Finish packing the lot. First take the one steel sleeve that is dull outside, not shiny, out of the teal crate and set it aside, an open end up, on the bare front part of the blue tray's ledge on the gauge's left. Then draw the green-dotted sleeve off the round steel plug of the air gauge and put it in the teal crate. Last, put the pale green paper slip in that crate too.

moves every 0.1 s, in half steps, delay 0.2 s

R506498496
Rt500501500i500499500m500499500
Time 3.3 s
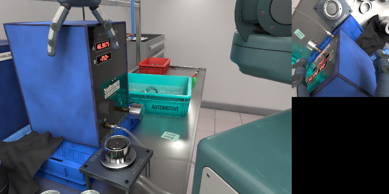C523 R469515350500600500410500456106t500437622i510562623m490562623e519444324

R514498489t500509500i500491500m500491500
R532498471502502501500t500512500i500488500m500488500
R556502459504502502500t500511500i500489500m500489500
R579506454504504502500t500509499i500490499m500490499
R588516475504504502500t500507499i500497499m500497499
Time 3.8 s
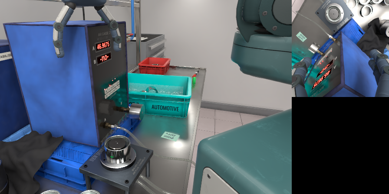C523 R473515346500600501410500456092t500446623i510553624m490553624e522442321

R589528511504504502500i500496500m500496500
R578536545504504502500t500499501i500497500m500497500
R565538568504504500500t500511501i500486500m500486500
R554538580504504500500t500500501i500498500m500498500
R545536585504504502500t500513499i500491500m500491500
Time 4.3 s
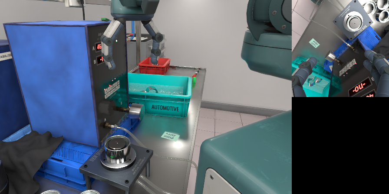C523 R496523350498600505408500460074t500454623i510543623m490543623e540439319

R540534589505504503500t500496499i500506500m500506500
R537534592506504501500
R534534593506504501500
R532534594505504503500
R532534594505504503500
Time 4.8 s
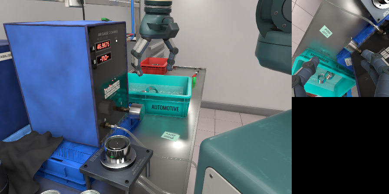C523 R505532371497600509407501463072t500456622i510543623m490543623e539441330

R532532594505504503500
R530532593506502501500
R530534593506504501500
R530534593507504504500
R530534593507504504500
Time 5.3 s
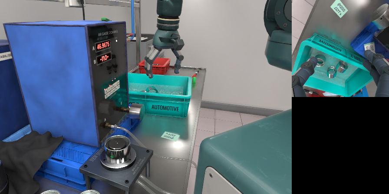C523 R514542397496599512406501466076t500455622i510544623m490544623e538449348

R531536591505504503500
R531536591505504503500
R530538588506504501500
R529540586506504501500
R523534570505504503500
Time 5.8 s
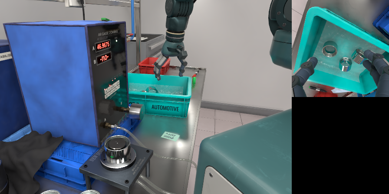C523 R522552422495598517405500470076t500455622i510545623m490545623e541464365

R516526548
R509514527
R502504510
hold
hold
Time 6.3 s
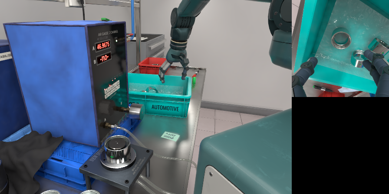C523 R527559437494598519404500472076t500455622i510545623m490545623e543481374

R499498497502500501500
hold
R501504498t500503500
R499522502500502500500t500502500i500498500m500498500
R496540504503504499500
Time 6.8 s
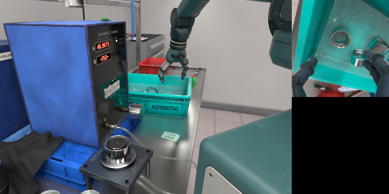C523 R527560437494598520404500472075t500455622i510545623m490545623e543481374

R493560505503504499500
R493570505504504502500
R496564503504504502500
R500552500502504501500
R501540498
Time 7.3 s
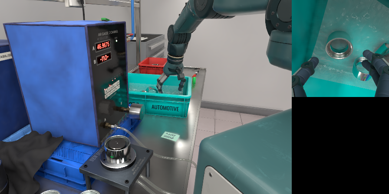C523 R525575439494597522403500475072t500456622i510543623m490543623e541494376

R501530498
R502516496
hold
hold
hold
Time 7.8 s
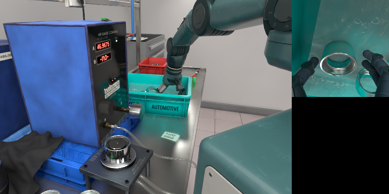C523 R525582439495597522403500476072t500456622i510543623m490543623e541501376

hold
hold
R504496496
hold
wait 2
Rt500504500i500495500m500495500
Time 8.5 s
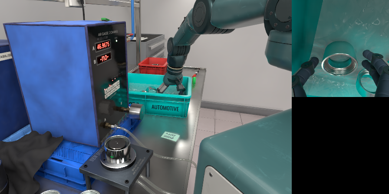C523 R525582439495597522403500476072t500456622i510543623m490543623e541500376

Rt500510500i500488500m500488500
Rt500510500i500488500m500488500
Rt500508500i500488500m500488500
Rt500505500i500495500m500495500
Rt500501500i500499500m500495500
Rt500506499i500495499m500496499
Rt500518496i500486497m500487497
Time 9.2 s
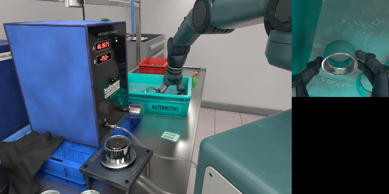C523 R525582439495597522403500476051t500466622i510531623m490530623e541500376

Rt500528492i500478495m500479495
Rt500529491i500478494m500478494
R501492498t500530490i500476493m500476493
R502466496
R499438493500502500500
R495416475500506500500t500529491
R486406455500510500500
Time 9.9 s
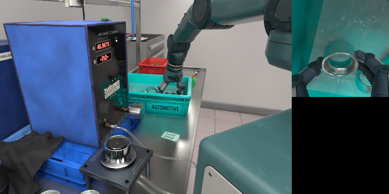C523 R525578439495597522403500476046t500468622i510529623m490529623e541498376

R482412433500512500500
R479426416500514500500
R477438406500514500500
R478448400498514499500
R478458395498514499500
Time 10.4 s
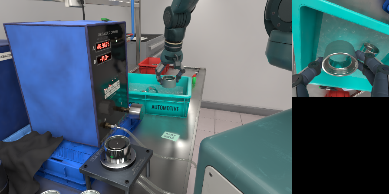C523 R521556423497597523401500486046t500468622i510529623m490529623e539469368

R479464394500512500500
R480468392500512500500
R480472392497514501500
R478478391497514501500
R476482390498514499500
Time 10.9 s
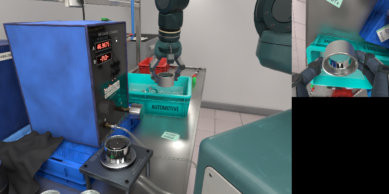C523 R514546395500597524400500498046t500468622i510529623m490529623e535450349

R475484389498514499500
R472486390498514499500
R469490391498512499500
R466494394500512500500
R458498396500514500500
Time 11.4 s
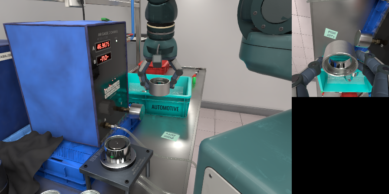C523 R507542366503597523401500511046t500468622i510529623m490529623e531442329

R450502399497514501500e467498454
R441506408497514501500e455504464
R431510419499512502500e438508467
R418514432500512500500e420516472
R407520449500514500500
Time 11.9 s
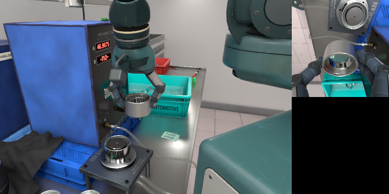C523 R493542340505597523403500523046t500468622i510529623m490529623e523440314

R400526473499514502500
R400530495499512502500
R405536515499512502500
R417540528499512502500
R440536531499508502500
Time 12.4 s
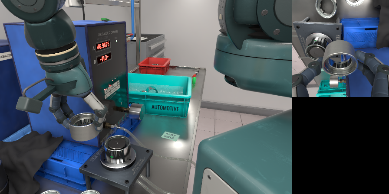C523 R466549332509597522406500535046t500468622i510529623m490529623e500448310

R465526525501504503500
R487512513501502503500
hold
hold
hold
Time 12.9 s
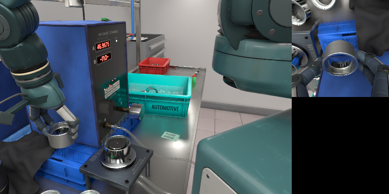C523 R454557338509597521409500541046t500468622i510529623m490529623e487459315

hold
hold
R504496502
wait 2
R503498499
hold
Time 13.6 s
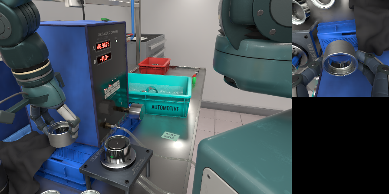C523 R454557338509597521409500540046t500468622i510529623m490529623e487459315

hold
R504512506
R507532517
R508544520
R505544512
R505536503
R503526499
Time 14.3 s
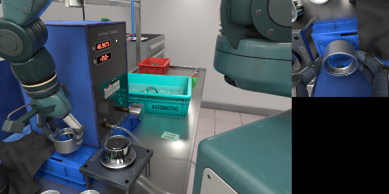C523 R455564342509597521409500540046t500468622i510529623m490529623e485463318

R503516499
hold
hold
Rt500528492i500477494m500478494
Rt500514497i500489498m500489498
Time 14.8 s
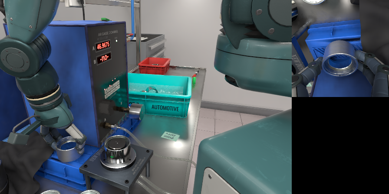C523 R455569342509597521409500540046t500468622i510529623m490528623e483467319

Rt500499500i500500501m500500501
Rt500498500i500502500m500502500
Rt500498500i500503500m500503500
Rt500497500i500504500m500504500
Rt500492500i500509500m500509500
R504498497t500493500i500507500
Rt500496501
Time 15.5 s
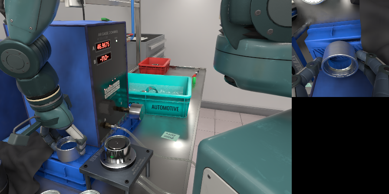C523 R455570342509597521409500540053t500465622i510532623m490532623e483468319

Ri500502500
hold
R504482500t500501500
R504454500
R513438493501504503500
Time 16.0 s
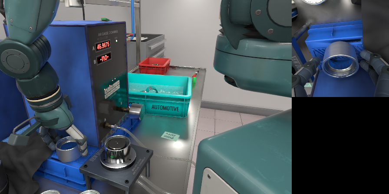C523 R455569342509597521408500540066t500459623i510539623m490539623e483467319

R527436482500510504500
R549440469501514507500
R572448458500518509500
R589456460502522510500
R597466472502522510500
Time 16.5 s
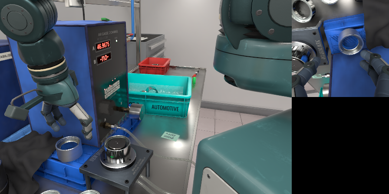C523 R462554337506598521412495547065t500460622i510539623m490539623e492455315

R587480487500518509500
R566496502499514506500
R539502506
R514502503500504500500
R504500500
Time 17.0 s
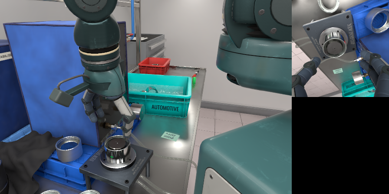C523 R483549332501598521421488561065t500460622i510539623m490539623e509443311

R503500499500500500500
hold
Rt500499500i500501500m500501500
R503510499t500498500i500502500m500502500
R504530497
R504544497i500502500
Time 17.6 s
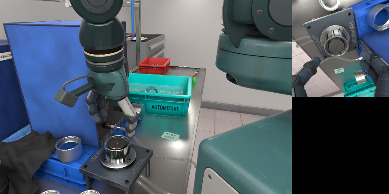C523 R483549333502598521422488561066t500459622i510539623m490540623e509444312

R504548497
R504542497499498502500
R504536497
R504522500
R504508500
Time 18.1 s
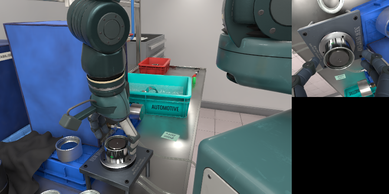C523 R484561332501598521421488560069t500458622i510541623m490541623e499451316

hold
hold
R503500499t500501500i500499500m500499500
R503500499t500510500i500491500m500491500
Rt500512500i500488500m500488500
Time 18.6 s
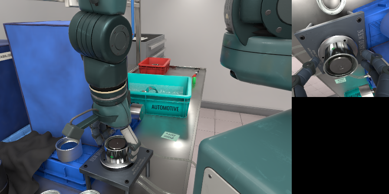C523 R484563332501598521421488560069t500458622i510541623m490541623e498452317

Ri500488500m500488500
Rt500506500i500489500m500489500
Rt500502500i500499500m500499500
Rt500514497i500493498m500491498
Rt500525492i500485496m500484496
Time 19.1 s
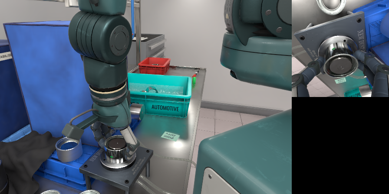C523 R484563332501598521421488560048t500467623i510529624m490530624e498452317

Rt500528491i500481495m500480495
R503490499t500529490i500478495m500476494
R502476501t500530490i500478494m500475493
R502468501
R503466499
R503466499
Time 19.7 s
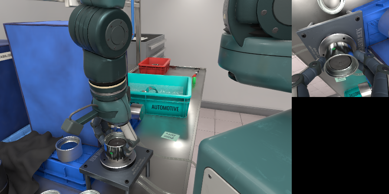C523 R484560332501598521421488561045t500469622i510528623m490529623e500450316

R503468499
R503474499
hold
hold
hold
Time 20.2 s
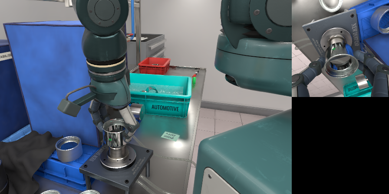C523 R484552332501598521421488560045t500470622i510528623m490530623e506445312

hold
R514486521500506500500
R531474545500510500500
R550470565500512500500
R562470578500516500500
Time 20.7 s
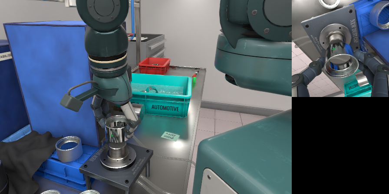C523 R485551335502598521423488563045t500470622i510528623m490530623e508444313

R567474585500518500500
R566480587500518500500
R562486591501516498500
R556492595503516499500
R549496600502518501500
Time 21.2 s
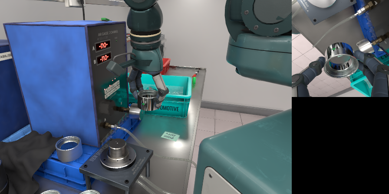C523 R503545360505598520434489574045t500470622i510528623m490530623e525442325

R542498604502518501500
R535502605501518498500
R531506605501516498500
R524508605502516501500
R521512606502518501500
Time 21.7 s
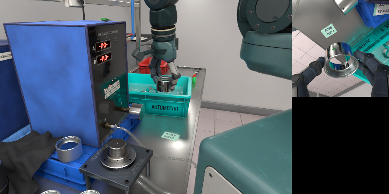C523 R513545385509598519446489583045t500470622i510528623m490530623e529446339

R518520607502518501500
R517526605502518501500
R519536601502516501500
R520548595503516499500
R526564578503518499500
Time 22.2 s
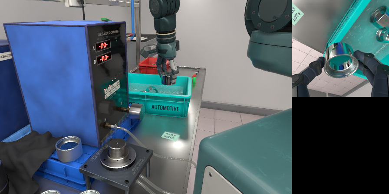C523 R519551414511598517460489591045t500470622i510528623m490530623e530460358

R531578558502518501500
R530588533502516501500
R528586512502514501500
R516568499503510499500
R506548496503506499500
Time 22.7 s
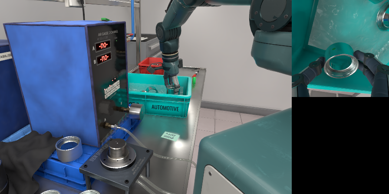C523 R527571430514598515475489596045t500470622i510528623m490530623e533485372

R500534496
R502524496
R502512496
hold
hold
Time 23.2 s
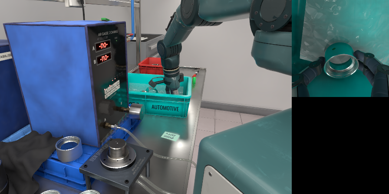C523 R528582430515598515479488597045t500470622i510528623m490530623e533496374

R501502498
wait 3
Rt500523493i500483496m500481495
Rt500508499i500494499m500493499
Rt500499500i500501500m500501500
Rt500498500i500502500m500502500
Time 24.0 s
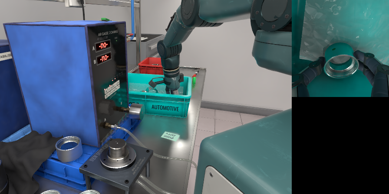C523 R528582430515598515479488597046t500469622i510529623m490530623e533496374

Rt500497500i500503500m500503500
Rt500496500i500504500m500504500
Rt500493500i500507500m500506500
Rt500495500
Rm500503500
hold
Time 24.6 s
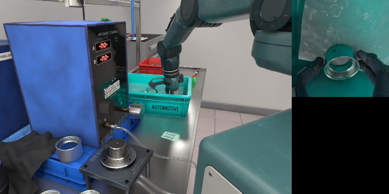C523 R528583430515598515479488597058t500463622i510535623m490536623e533496374

R501494498
R501470498
R502442496499498502500
R500414491496486503500
R495400482493472505500
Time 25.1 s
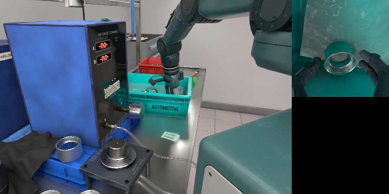C523 R528579430515598515478488597062t500461622i510537623m490538623e533494374

R488404461490466506500
R486418439489466508500
R485444419487464509500
R487470404486464506500
R488496398484464505500
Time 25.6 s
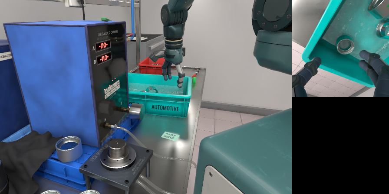C523 R525555420505599511454492589062t500461622i510537623m490538623e536470368

R488516398485464504500
R489534401487464503500
R490546403493464501500
R489556410497464501500
R486560420500466500500
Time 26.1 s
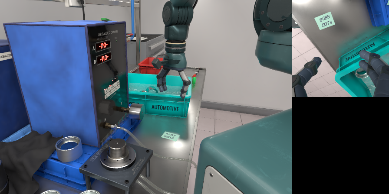C523 R520560391500600500425500566062t500461622i510537623m490538623e534457358

R489554441500474500500
R492540462498482499500
R498520481497490501500
hold
hold
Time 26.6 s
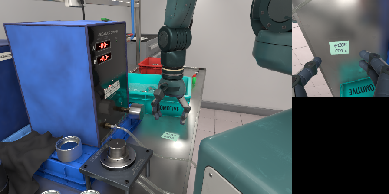C523 R517572377500600500413500549062t500461622i510537623m490538623e528461358

hold
R503512504t500505500i500495500m500496500
R505526507t500513500i500488500m500488500
R507534508i500488500
R506534505503500499500t500512500i500488500m500488500
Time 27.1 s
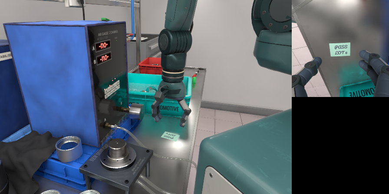C523 R517574378500600500412500548058t500463622i510536623m490536623e528462359

R504532504t500502500i500498500m500498500
R504528502t500511497i500491498m500491498
R503520499t500505500i500495500m500495500
R503514499t500510498i500492499m500492499
R503510499t500500502i500499501m500499501
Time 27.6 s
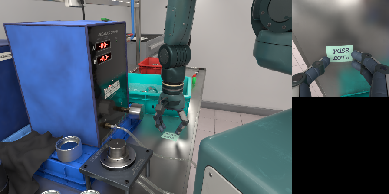C523 R518583379500600500412500548030t500478621i510522622m490523623e526470364

R503510499t500506499i500495499m500495499
R503510499t500497502i500501501m500501501
R503508499t500497501
R503504499t500496501
Rt500495501i500503501
